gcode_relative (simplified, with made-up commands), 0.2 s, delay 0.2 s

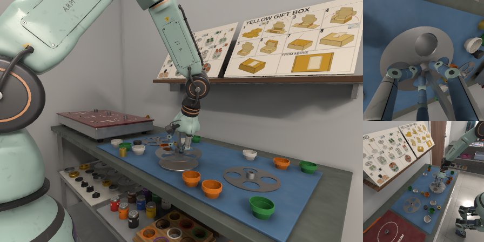R 434 27 76, 13 39 -91, 40 83 40, 21, tips 0 -14 146, 20 10 151, -19 7 150. Base. Camera -63 -448 291, 72 68 -17, 69 -72 2

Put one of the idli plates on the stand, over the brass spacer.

G91 G1 X-2.0 Y-5.4 Z10.4 A0.0 B0.0 C0.0 S53.4
M100 (thumb) 0.0 -16.3 0.0
M100 (index) 10.0 7.1 -3.5
M100 (middle) -11.1 8.6 -2.5
